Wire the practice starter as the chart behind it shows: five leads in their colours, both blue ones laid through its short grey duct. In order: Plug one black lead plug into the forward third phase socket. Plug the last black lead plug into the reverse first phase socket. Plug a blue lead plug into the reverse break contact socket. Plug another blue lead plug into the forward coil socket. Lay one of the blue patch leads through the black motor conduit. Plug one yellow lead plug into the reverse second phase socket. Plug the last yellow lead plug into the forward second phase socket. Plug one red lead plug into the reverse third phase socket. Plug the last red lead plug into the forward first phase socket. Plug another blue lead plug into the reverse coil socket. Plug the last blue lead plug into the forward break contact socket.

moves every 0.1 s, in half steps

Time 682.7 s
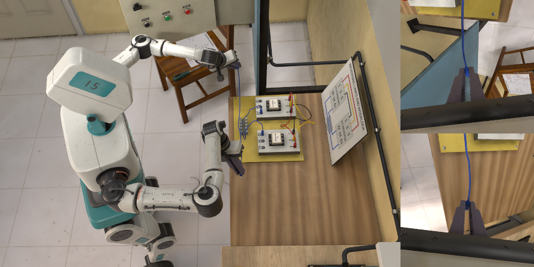C557 R499889454535592481590461480010e472814393 L502888592542578546413550496011e401834582

L502500499
R501502502
hold
hold
hold
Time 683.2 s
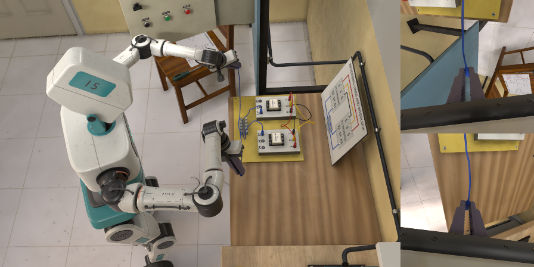C557 R499889454535592480590461480010e472814393 L502888592542578546413550496011e402834581

R500502497 L502502503
R501504494 L502506506
R500512490 L501514509502500499500
R501520487 L502520513
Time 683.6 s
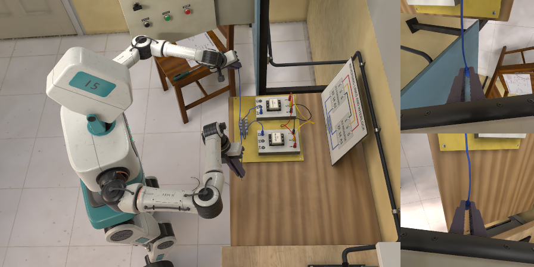C557 R499891452535592480590461480010e472815392 L503890593543578546413550496011e401835581

R503530488 L505530514
R506540488e500514497 L507540510
R509548491e501516502 L509550506
R510552497 L510554503
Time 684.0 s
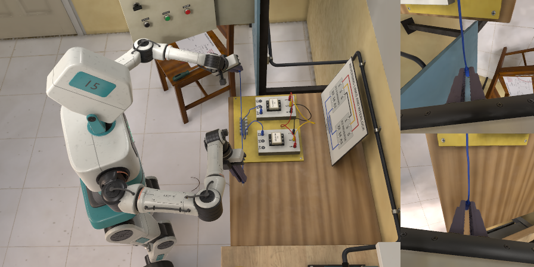C557 R501900450535592480590461480010e472818391 L505899595543578546413550496011e402838580

R509552499 L508550501
R508544497 L508542501
R503532498 L506532501
R504518499 L502518503
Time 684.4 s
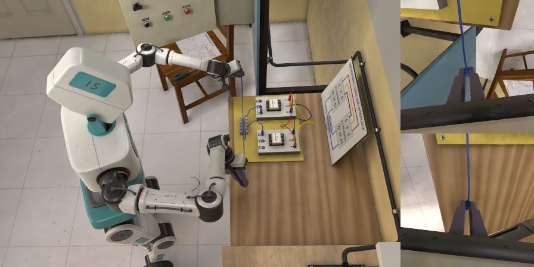C557 R502909450535592481590461481010e472823392 L506908595543578546413550496011e404842577

R502508499 L501508502
hold
hold
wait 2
R500504500 L500504503
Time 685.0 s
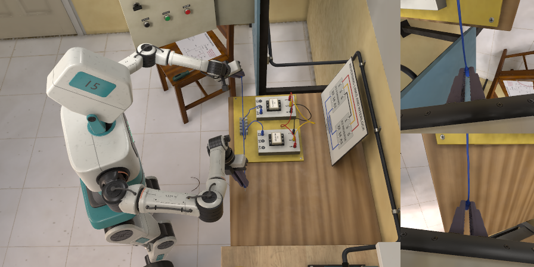C557 R502910450535592481590461481010e472824392 L506908595543578546413550496011e404843577

R500508500 L500508503
R500518500 L500518500
R500526497 L500528500
R500530497 L500534503
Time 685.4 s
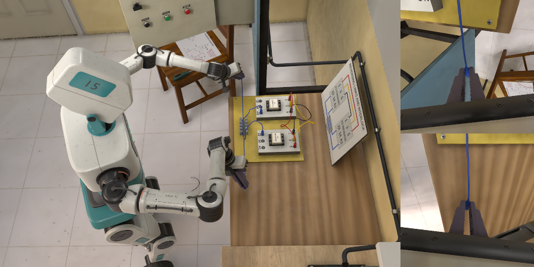C557 R503913450535592481590462480010e473825393 L506912595543578546413550496011e405844576

R500532500 L500534503503500500500
R500526500 L500528503
R502520499 L501520502
R509510499 L507510500
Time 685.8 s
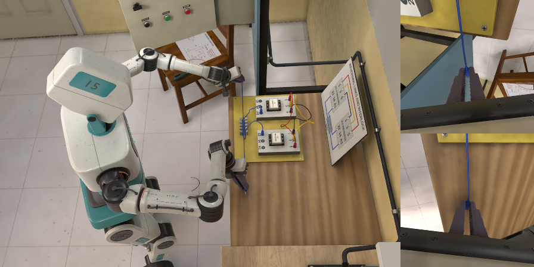C557 R503919450535592481590461480010e473829394 L506918595543577547413550497011e405847574

R516504501 L514504499500500500500
R522500503500498500500 L523500498500502500500
R526496506503496500500 L526496496498502497500
R528488514509496499500 L526486496491500491500
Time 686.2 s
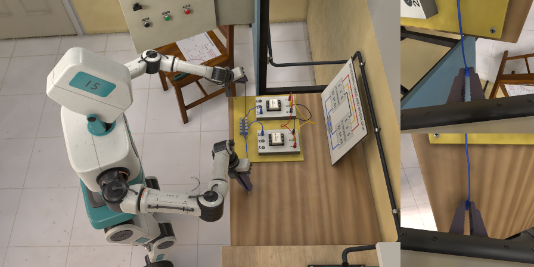C557 R507919451535592482591462482010e473829395 L510919595543577546414550497011e409847571

R527478527514498495500 L525474494483496487500
R525466541522502493500 L521464492474490482500
R522460551531504492500 L519458489467484475500
R522462551536502491500 L519462479461482474500
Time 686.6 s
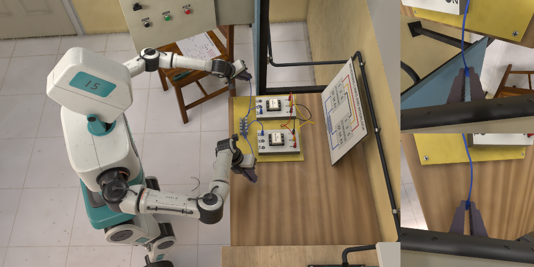C557 R513913459539592497589462474010e472827392 L515911593552578535422560481011e407846574

R523468548537502493500 L519470469457480475500
R524476547538504494500 L522478462452480475500
R526480546541504495500e491506467 L521482457452480475500
R525482544541504495500e490512470 L520486453451480477500
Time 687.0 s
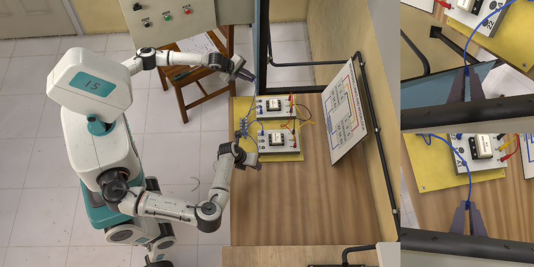C557 R518907470543588522586467461010e471828385 L520906585562576517440561448011e403847576

R523484545541502495500 L519486451449480478500
R521488549542502497500 L517490448449482481500
R519492553542502499500 L516494444447484485500
R516494555542502499500 L512496442446484487500
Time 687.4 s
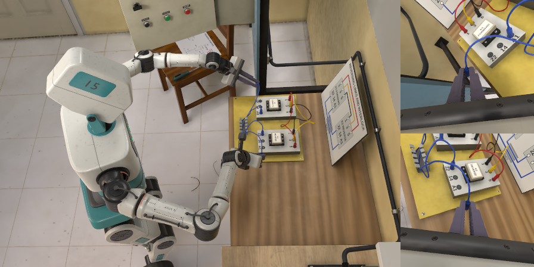C557 R522904481545576547585480451010e469834380 L524904574572569498458542420011e400852576

R513496555542500499500 L509498441445484488500
R511498549537500500500 L508500447450486489500
R508500541531500502500 L507502455458490493500
R502502530523500501500 L502504466469494495500
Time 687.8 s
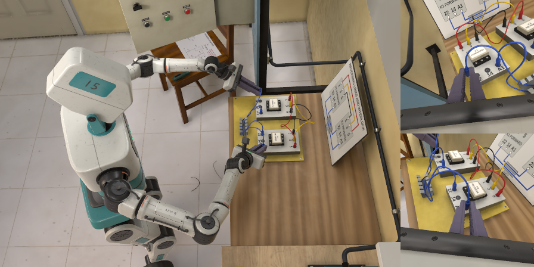C557 R525903492544561566585496448010e467843380 L526903562578559481469511405011e398859574

R501504522517500500500 L499504478479496498500
R499504513510500500500 L501502487486498498500
R500500507506500501500 L500502493493498500500
hold
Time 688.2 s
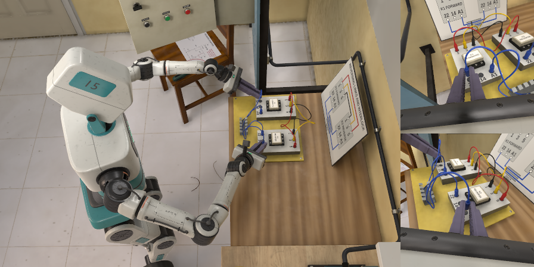C557 R525904495544555571585501447010e466847381 L526904559580556477472500404011e397861573

L500500500500500500500
R500502500
hold
R500500500
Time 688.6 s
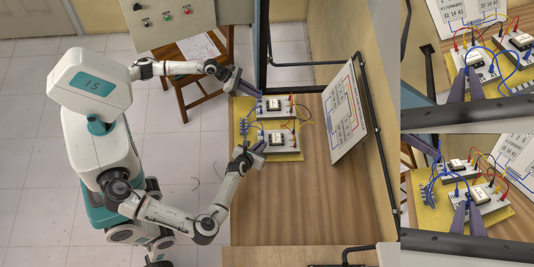C557 R525904495544555571585501447010e466847381 L526904559580556477472500404011e397861573

hold
R500500500 L499502498
R500504500 L499504498
R500508500502498499500 L500508500499500498500
R501512502 L500512500
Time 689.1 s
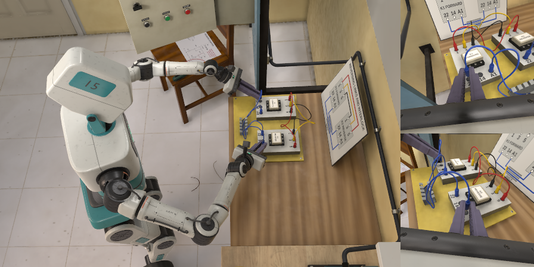C557 R525905495543554572586501448010e466847381 L526905559580555476472500404011e397861573

R501516502 L499514498499500498500
R498516501e499506506 L499516498
R500514500e500504503 L500514500
R500512500e500506503 L500512500
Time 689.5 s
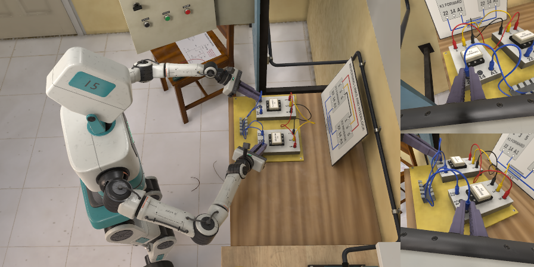C557 R525908496543554572586500448010e465849382 L526908558581554476472499404011e397863572

R500512500e498504501 L500512500
Re500502503
hold
hold
L500518500
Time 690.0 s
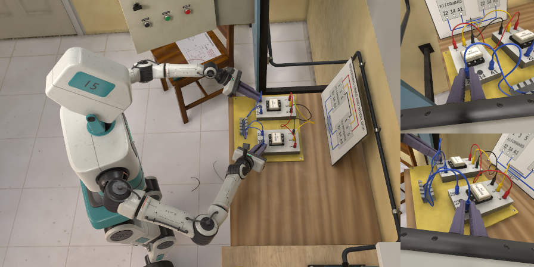C557 R525908496544553573586501448010e465849382 L526908558581554476472500404011e397863572

L496526501
L494532502500500500500
L491542501
L493542500
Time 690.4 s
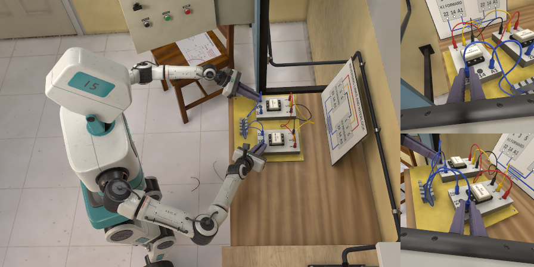C557 R525908496544553573586500448010e465849382 L526910559583551476472500404011e396865571

L493540500
L493536500
L493534500
R499518498498500501500 L496526501
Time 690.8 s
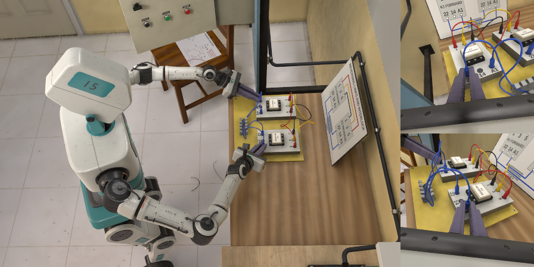C557 R525908496544553573586500448010e465849382 L526910559583551476472500404011e396866570

R498526497 L497516500
R498536494 L499506498
R496542491497500502500 L499498498
R496544491 L499496498
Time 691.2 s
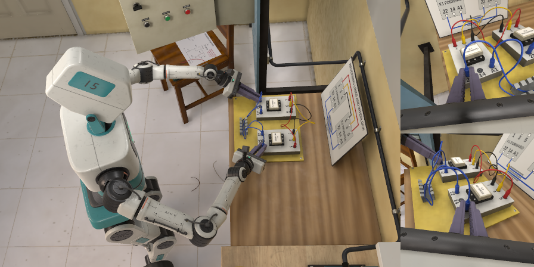C557 R525910496544550575586500449011e464852381 L526910558581554477472500404011e397864571

R496546491
hold
R498536494
R498528494
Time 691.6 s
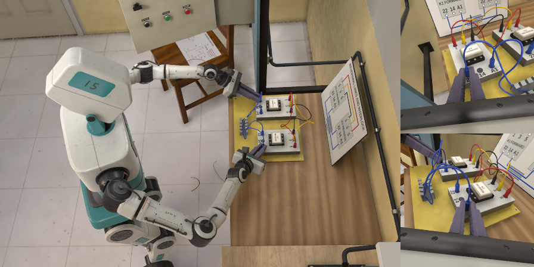C557 R525910496544550575586500449010e463853381 L526910558581554477472500404011e397864571

R498520497
R499508498
R500498500
R500496500
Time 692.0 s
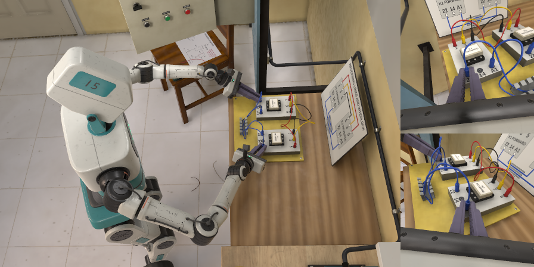C557 R525910496543554572586500448010e465851382 L526910558581554476472500404011e397864571

R500496500500500500500
hold
hold
R500496500500500500511 L500496500500500500510
hold
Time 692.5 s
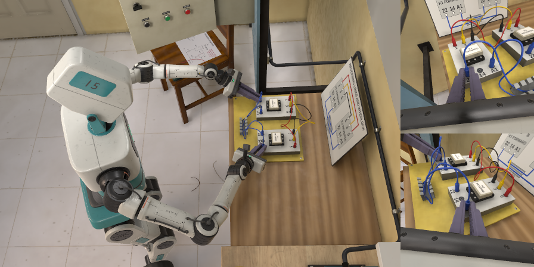C557 R525910496543554572586500448010e465850382 L526910558580554476472500404011e397864571

hold
R500496500502500499500
L497502500
hold
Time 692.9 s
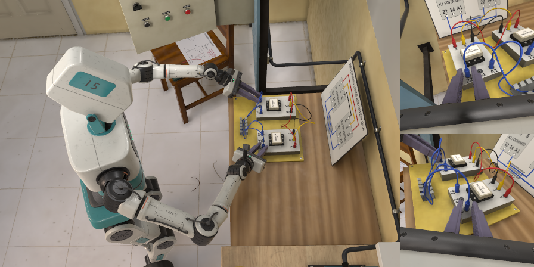C557 R525910496543553573586500449021e465850382 L526910558581554476472500404021e397864571

hold
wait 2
Le499516488
Le497528480
Le500528476
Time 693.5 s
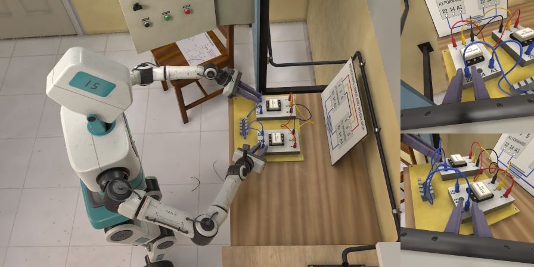C557 R525910496543553573586500448021e465851382 L526910558581554476472499404021e397867569

L502500499e501526474
Le502526472
Le503526470
Le503522470
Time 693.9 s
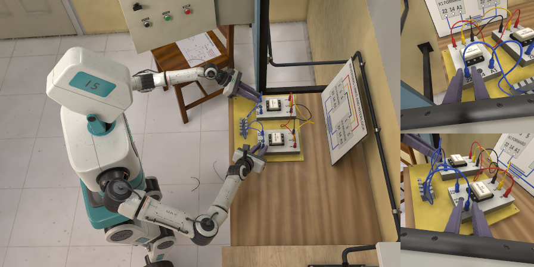C557 R525910496543553573586500448021e465851382 L526910558581554476472499404021e397872563

hold
hold
hold
R495492494 L491492504
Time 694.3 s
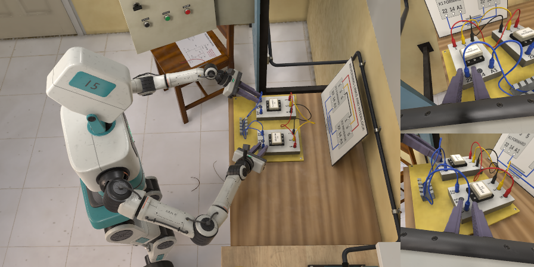C557 R525910496543553573586500448021e465851382 L526910558581554476472500404021e398874561

R491480484e499482478 L480480507
R483458473 L470460510
R475438466 L460438509
R468420464 L452418505e459496532
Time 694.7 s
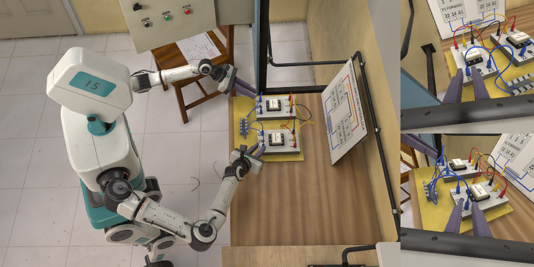C557 R521901490544553573586500448021e463846374 L520901560581554477472500404021e391874566

R459408468 L447408499
R448406473 L442406492
R441412476e483456456 L438412486
R439422480 L439424480
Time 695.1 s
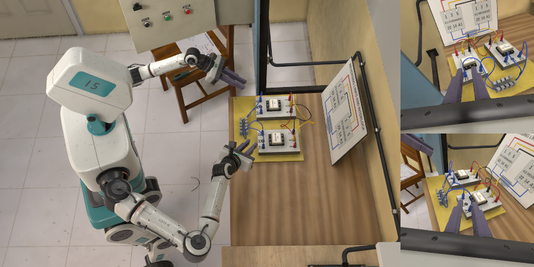C557 R511881483544553573586500448021e460836363 L507881559581554477473500404021e382872574

R443438482 L443438480
R456460487 L457458485
R472478493 L473476490
R489490498 L488492494
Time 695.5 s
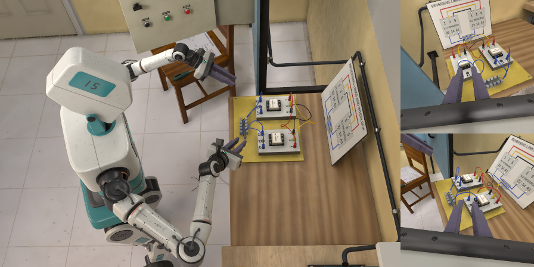C557 R501871480544553573586500448021e457833357 L497871555581554477472500404021e376870578

hold
hold
hold
hold
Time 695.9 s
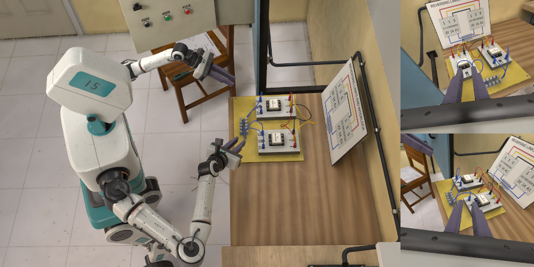C557 R500871480544553573586500448021e457832357 L497871555581554476472500404021e376870578

hold
hold
hold
hold
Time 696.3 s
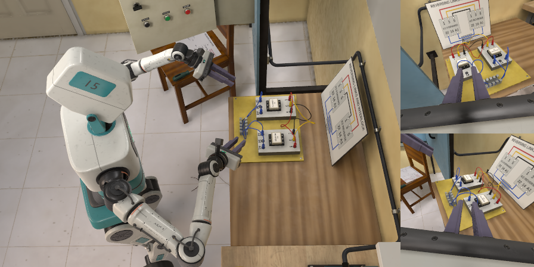C557 R500871480543553573586500448021e457832357 L497871555581554476472500404021e376870578

done
